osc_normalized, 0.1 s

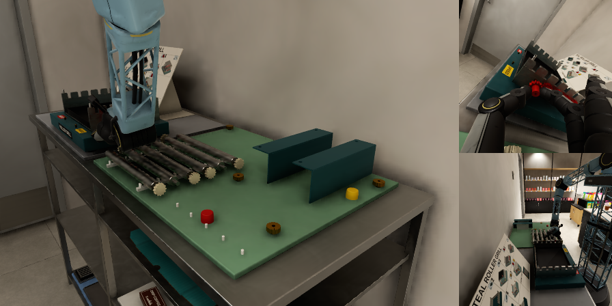R 468 -40 102, 50 85 -16, 75 -33 57, 11, tips 0 -18 175, 30 105 172, 0 16 177, -30 102 174. Base. Camera -227 -853 384, 81 47 -36, 50 -86 0

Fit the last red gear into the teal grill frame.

[0.011, 0.030, 0.002, 0.000, 0.000, 0.000, 1.00, 0.000, 0.000, 0.000, 0.000, 0.000, 0.000, 0.000, 0.000, 0.000, 0.000, 0.000, 0.000, 0.000, 0.000, 0.000]
